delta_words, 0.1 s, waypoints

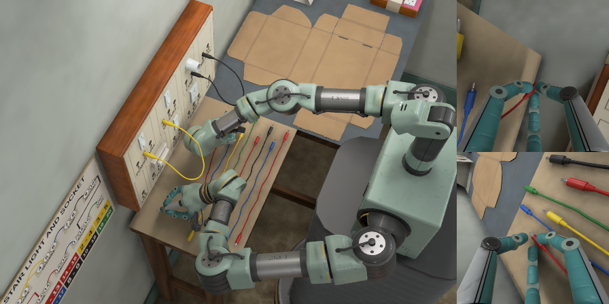R -8 1637 1021, 33 69 64, -31 72 -62, 17, tips 0 -18 145, 14 8 145, -14 8 145. L -183 1597 713, -78 63 1, -54 -65 -53, 7, tips 0 13 147, 10 -3 144, -11 -3 144. Base. Camera 1660, 0 87 49, 100 0 0

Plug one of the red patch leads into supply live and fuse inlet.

R left 1 down 10 tipaway 0 open 3t500499501i502501501m498501501 L right 0 tipright 1 close 7t500500500i491500496m509501496 B500500500
